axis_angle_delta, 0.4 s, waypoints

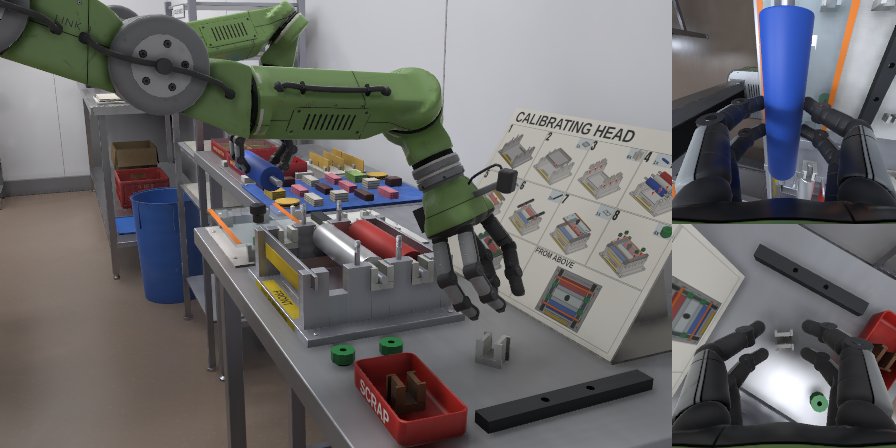R 565 -282 73, 26 -41 -87, -85 -53 -1, 40, tips 18 -28 147, 18 28 146, -18 28 147, -18 -28 147. L 438 285 141, -21 1 -98, 98 0 -21, 36, tips 18 26 146, 18 -26 146, -18 -26 146, -18 26 146. Base. Camera 98 -925 381, 36 89 -27, 93 -38 0

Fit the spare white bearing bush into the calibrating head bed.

right position: 0.0 0.0 -6.2; rotation: -0.31 -0.04 0.95 2.5; gripper: 4.0; thumb: 0.0 -0.1 0.0; index: 0.0 0.0 0.0; middle: 0.0 0.0 0.0; ring: 0.0 -0.1 0.0
left position: 0.0 0.0 0.2; gripper: 2.1; thumb: 0.0 -3.4 -1.6; index: -0.1 4.9 -3.0; middle: -0.1 4.9 -3.1; ring: -0.1 -4.7 -2.8
base: 0.0 0.0 0.0
